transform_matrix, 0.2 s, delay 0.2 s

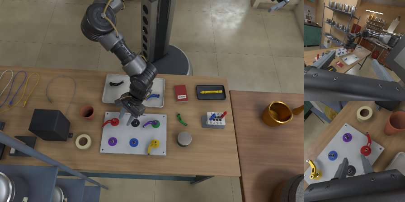R 469 -641 72, 9 -50 -86, -98 -19 1, 38. L 465 67 392, -8 -99 -7, -99 8 13, 110. Camera 802 -781 987, -33 29 -90, 59 81 4
right matrix: 0.169 -0.982 0.089 0.469 -0.846 -0.191 -0.498 -0.641 0.506 0.009 -0.863 0.072; gripper: 0.038
left matrix: 0.128 -0.988 -0.085 0.465 -0.081 0.075 -0.994 0.067 0.988 0.134 -0.070 0.392; gripper: 0.110

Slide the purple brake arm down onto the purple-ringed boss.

right matrix: 0.077 -0.996 0.046 0.523 -0.849 -0.090 -0.521 -0.564 0.523 0.001 -0.853 0.070
left matrix: 0.128 -0.988 -0.085 0.464 -0.080 0.075 -0.994 0.067 0.989 0.134 -0.070 0.392
